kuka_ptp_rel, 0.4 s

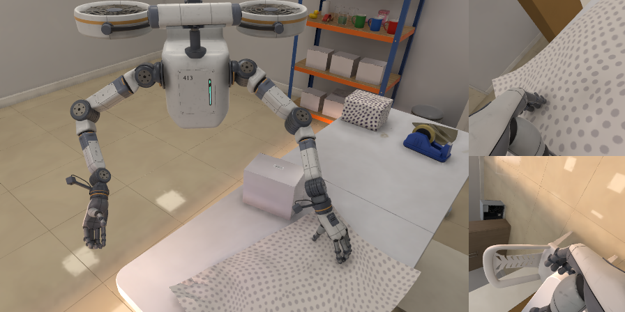R joints 13 64 -55 87 -58 -19 -91, 502 -336 843, 90 44 6, 29 -49 -82, 70, tips 15 5 124, 21 89 126, 4 89 125, -13 90 122, -28 92 108. L joints 49 45 -73 46 43 -33 55, 544 426 753, 1 2 -100, -87 -50 -2, 96, tips 18 13 123, 21 -106 124, 3 -107 125, -13 -107 122, -28 -103 103. Torso joints 602. Camera 1320 13 1694, -82 9 -57, 9 100 2

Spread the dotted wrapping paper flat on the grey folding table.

R: PTP_REL {A1 -0.01, A2 -0.05, A3 0.05, A4 -0.11, A5 -0.13, A6 0.08, A7 0.12}
R: GRIP(69.9)
L: PTP_REL {A1 0.28, A2 2.73, A3 -3.00, A4 0.78, A5 1.79, A6 1.54, A7 1.93}
L: GRIP(95.7)
L: SET_thumb({thumb_x -2.2, thumb_y -0.6, thumb_z -0.4})
L: SET_middle({middle_x -0.3, middle_y 1.1, middle_z 0.5})
